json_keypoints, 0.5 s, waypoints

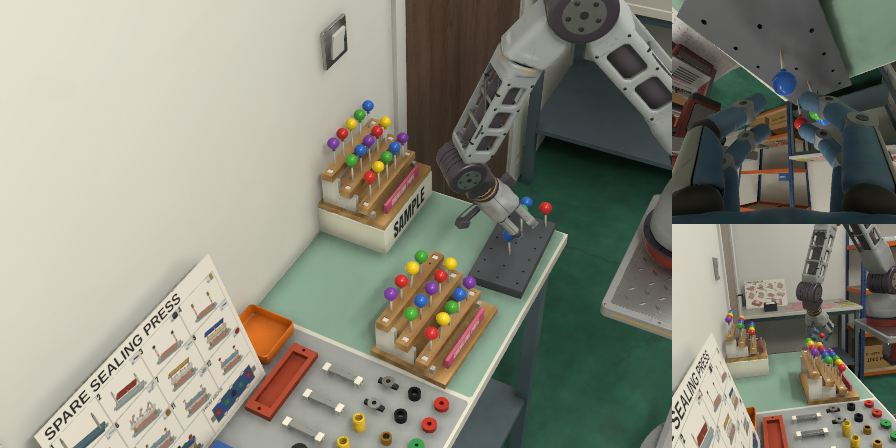R 578 66 112, -30 -48 -82, 84 -54 1, 31, tips 18 -24 147, 18 24 147, -18 24 147, -18 -23 147. Base. Camera 158 1352 1350, 41 -61 -68, -86 -51 -7
{"arm": {"points": [614.2, 123.6, 210.7, 556.3, 79.6, 111.8, 599.6, 51.9, 112.2], "thumb": [18.3, -23.9, 146.5], "index": [18.4, 23.5, 146.6], "middle": [-18.4, 23.6, 147.0], "ring": [-18.4, -23.3, 147.0]}, "base": [0.0, 0.0, 0.000]}

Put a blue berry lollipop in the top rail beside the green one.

{"arm": {"points": [618.2, 124.0, 192.2, 560.3, 80.1, 93.4, 602.6, 52.5, 93.8], "thumb": [18.3, -23.7, 146.4], "index": [18.4, 22.5, 146.6], "middle": [-18.4, 22.1, 147.0], "ring": [-18.4, -21.8, 147.0]}}
